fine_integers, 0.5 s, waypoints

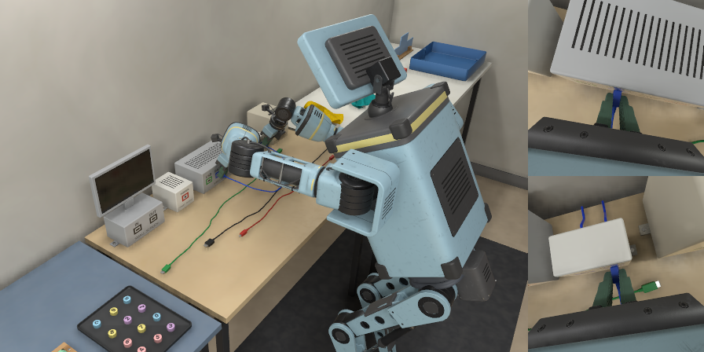R 685 -231 54, 46 -1 -89, -1 -100 0, 13. L 686 47 55, 45 1 -89, 0 -100 -1, 13. Base. Camera -365 1282 1076, 48 -69 -54, -82 -57 0
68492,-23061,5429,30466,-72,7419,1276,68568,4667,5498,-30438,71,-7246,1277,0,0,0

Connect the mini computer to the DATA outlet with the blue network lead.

68554,-22931,5440,30549,-30,7325,3066,68650,4594,5493,-30486,34,-7359,3066,-63,4,-1
